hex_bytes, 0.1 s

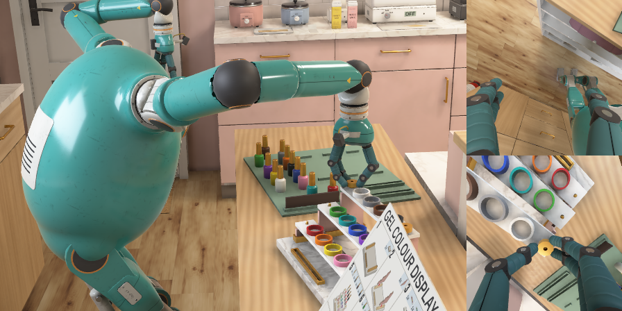R 242 601 1459, 0 100 0, -85 0 53, 17, tips 0 -18 146, 12 16 147, -12 17 147. L -229 532 2169, 0 100 0, 42 0 -91, 126, tips 0 75 145, 12 -74 147, -12 -74 147. Base. Camera 750, -1 34 94, 100 4 0

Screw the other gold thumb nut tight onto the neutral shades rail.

8077FD8037FD7F7AC1FE1800800800800800800800800800800800800800800800000800800800800800800800800800800800800
